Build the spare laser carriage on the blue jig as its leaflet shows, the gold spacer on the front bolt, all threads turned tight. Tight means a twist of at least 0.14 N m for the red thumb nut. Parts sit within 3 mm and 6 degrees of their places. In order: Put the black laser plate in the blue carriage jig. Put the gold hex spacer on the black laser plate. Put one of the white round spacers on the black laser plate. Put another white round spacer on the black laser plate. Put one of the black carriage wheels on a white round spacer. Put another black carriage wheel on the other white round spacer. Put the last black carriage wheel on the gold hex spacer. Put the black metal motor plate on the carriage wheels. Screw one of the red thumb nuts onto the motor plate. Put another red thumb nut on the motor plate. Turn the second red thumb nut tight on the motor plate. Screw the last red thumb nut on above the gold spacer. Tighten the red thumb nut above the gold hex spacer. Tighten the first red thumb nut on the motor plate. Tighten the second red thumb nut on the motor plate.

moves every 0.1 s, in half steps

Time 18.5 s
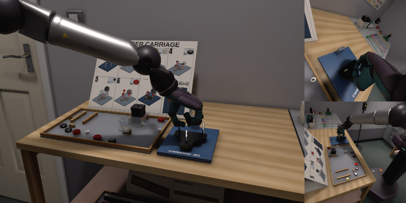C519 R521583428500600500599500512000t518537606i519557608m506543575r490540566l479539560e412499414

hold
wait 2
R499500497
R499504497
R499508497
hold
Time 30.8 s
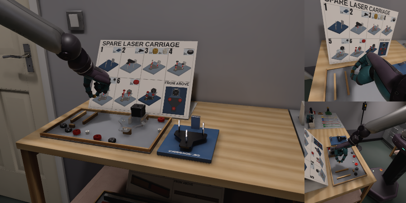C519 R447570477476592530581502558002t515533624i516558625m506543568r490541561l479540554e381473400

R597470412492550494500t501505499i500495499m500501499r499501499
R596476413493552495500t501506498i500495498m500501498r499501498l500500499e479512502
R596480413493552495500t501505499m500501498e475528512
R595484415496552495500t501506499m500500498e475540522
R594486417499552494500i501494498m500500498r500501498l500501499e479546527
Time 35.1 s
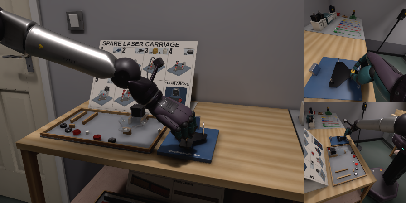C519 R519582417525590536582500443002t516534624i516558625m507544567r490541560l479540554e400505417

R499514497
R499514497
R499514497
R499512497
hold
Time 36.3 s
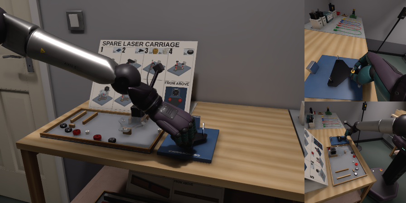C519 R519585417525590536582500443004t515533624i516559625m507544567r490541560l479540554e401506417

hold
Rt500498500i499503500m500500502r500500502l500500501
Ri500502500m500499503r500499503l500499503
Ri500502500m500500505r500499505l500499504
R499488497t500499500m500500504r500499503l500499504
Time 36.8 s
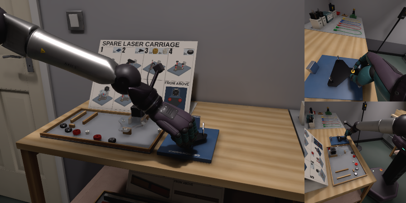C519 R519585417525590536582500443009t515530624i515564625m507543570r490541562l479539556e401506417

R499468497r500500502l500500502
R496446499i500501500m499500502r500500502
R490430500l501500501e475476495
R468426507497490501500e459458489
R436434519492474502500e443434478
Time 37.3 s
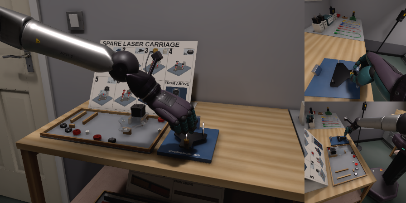C519 R518576417525590536583500444010t515529624i515566626m506543574r490540566l479539560e397502416

R408446531489456502500e436404463
R391462534486444503500
R389476535487438501500
R390486533487436501500e479372425
R391492534489434502500e487390428
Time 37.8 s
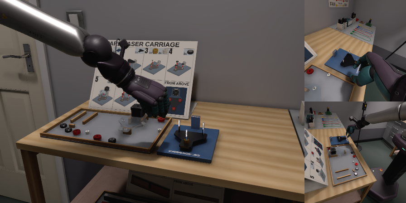C519 R497568424511593535597497476011t515529624i515566626m506543574r490540566l479539560e387479405

R392498533491434503500e477428445
R393502536493432503500
R392506537496432502500
R391512539499432502500
R388518539501432503500
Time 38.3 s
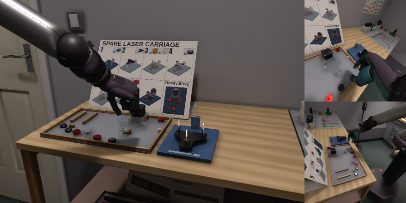C519 R475569431494595532598499521011t515529624i515566626m506543574r490540566l479539560e380471398

R386526543504434505500
R383536546507436505500
R391546546507446505500
R406552542505460503500
R428552533503476502500
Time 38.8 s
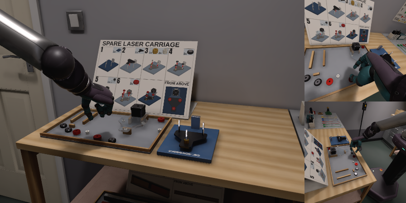C519 R452576440480594529582500558011t515529624i515566626m506543574r490540566l479539560e372477400

R455548523
R477536513502494501500
R489520505
hold
R498502499
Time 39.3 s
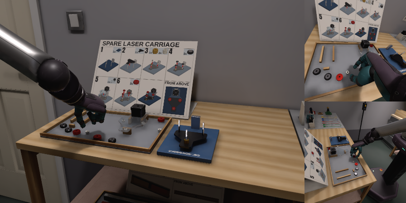C519 R446583444478593528578500563011t515529624i515566626m506543574r490540566l479539560e370482402

hold
hold
hold
R497510505
R493522510
R490534515
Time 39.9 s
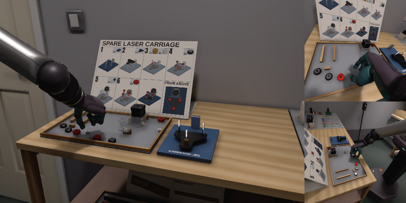C519 R446585445477593529578500563011t515529624i515566626m506543574r490540566l479539560e369483403

R490538515
R491534513
R493526507
R497516505
R498508499
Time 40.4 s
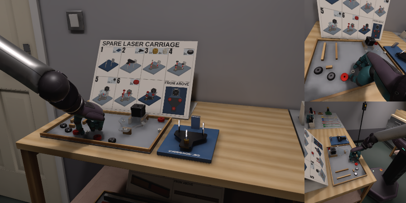C519 R444591447477593528578500563011t515529624i515566626m506543574r490540566l479539560e368489405

hold
hold
Rt500504500i500495500
hold
Rt500504500i500494500
Rt500504500i501494500
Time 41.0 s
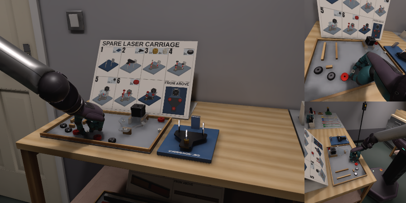C519 R444591447477593528578500563005t515532624i516561626m506543574r490540566l479539560e368490406

Ri501494500
Rt500504500i501494500
Rt500503499i500496498r500500499l500500499
Rt500507497i501492496m501500497r500500497l500500498
Ri501493497l501500497
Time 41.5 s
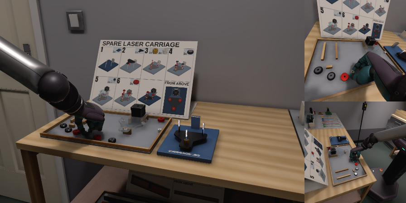C519 R444591447478593528578500563001t515534624i516556625m506543572r490540564l479539558e368490405

Rt500504499i500497499m500500497r500500497
Rm500500497r500500497l500500498
Rm500500497l500501498
Rr500501498
R501494498
R501486498
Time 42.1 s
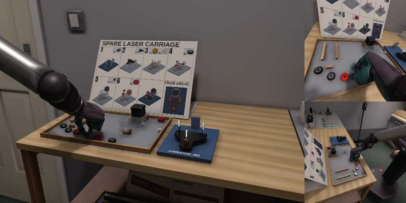C519 R444591447477593528578500563001t515534624i516557625m507543568r490541561l479540555e368489405

R501470498
R501456496
R501454496e498462479
R502458497
R501472498
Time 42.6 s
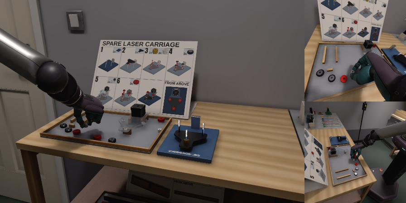C519 R444584447478593529578500562001t515534624i516557625m507543568r490541561l479540555e368483402

hold
hold
hold
hold
R513480495500504500500
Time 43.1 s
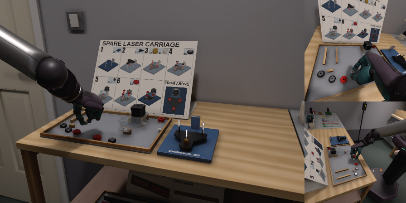C519 R444583447478593528578500563001t515534624i516557625m507543568r490541561l479540555e368482401

R533460491500510500500
R563440485496522499500
R591432480494536498500
R611436477492550497500
R620446473492558497500e554454481
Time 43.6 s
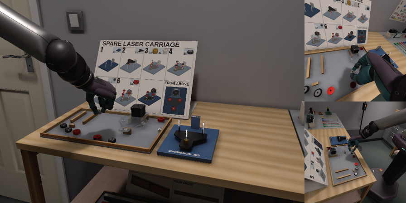C519 R459572445484594529589501545001t515534624i516557625m507543568r490541561l479540555e375472397

R620458473495562497500t502505499e551474494
R620466473496562495500i501496499e535504512
R620474473498564496500t502506498i501495498m500501498r500501499l500501499e516542537
R619480475501564496500t500507498i501494498r500501498l500501498e500584560
R620488473502566497500t500504499i501496499
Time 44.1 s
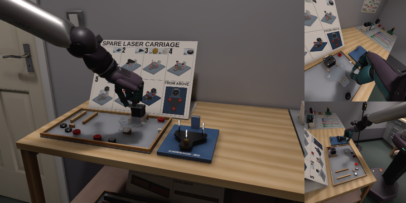C519 R483566440498595531600500504001t516535624i516557625m507544567r490542559l479541554e381474401

R620494473504566498500t499503499i500497499l500499500
R621498472505566496500t500503499m500499501r500500501l500500501
R621504472507564497500l500500501
R616510473507558497500e562614550
R606516476508548498500e572596537
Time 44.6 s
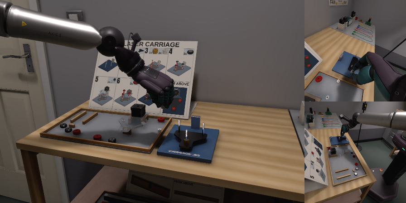C519 R507567436513594532593500462001t516534624i516557625m507544568r490542560l478540554e387497414

R583524482507534497500
R556530485
R530534492503510499500
R513534495
hold
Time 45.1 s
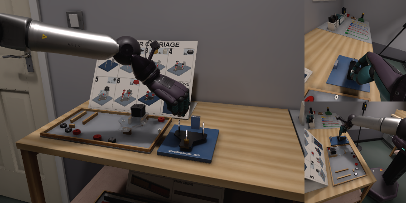C519 R517573434518593532587500451001t516534624i516557625m507544568r490542560l478540554e396508417

R501514498
R499504497
hold
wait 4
R499500497
R499506497
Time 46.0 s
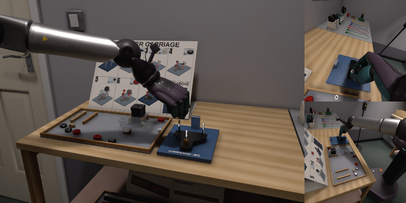C519 R516574434518593532587500451001t516534624i516557625m507544568r490542560l478540554e396509417

R499510497
R501514498
R502514497
R502514497
R501514496
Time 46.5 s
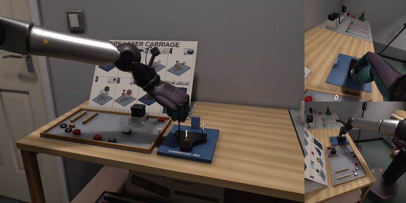C519 R517577434518593532587500451001t516534624i516557625m507544568r490542560l478540554e396510417

R499514497
R499514497
R501514498
R501514498
R501514498
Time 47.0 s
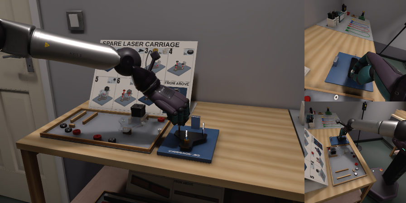C519 R517580434518593532587500451001t516534624i516557625m507544568r490542560l478540554e397511418

R499514497
R499514497e503514502
R499514497e503514502
R501516496e503514502
R499514497e503514502
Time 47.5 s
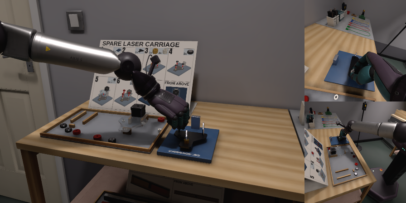C519 R516583434518593532587500451001t516534624i516557625m507544568r490542560l478540554e397513418

R501514498
R501512498
hold
hold
R499500497500498500500
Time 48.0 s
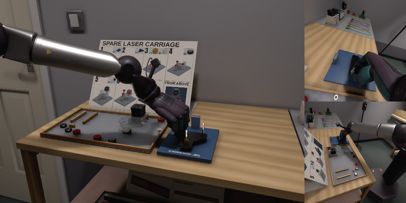C519 R517585434518593532587500451001t516534624i516557625m507544568r490542560l478540554e397514418

hold
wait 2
Rt500503499i500498499
Rt500501500i500499500
Rt500499500i500501500
Rt500497500i500503500
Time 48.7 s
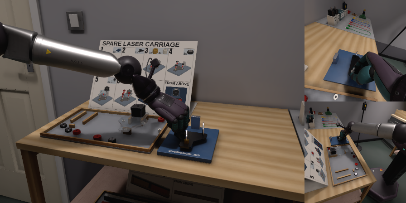C519 R516585434518593532588500452002t516533624i516558626m507544568r490542560l478540554e397514418

Rt500495500i499504500
hold
Rt500499500i499504500m500500502r500500502l500500502
Rm500499503r500499504
R501496498m500499504r500499505l500500503
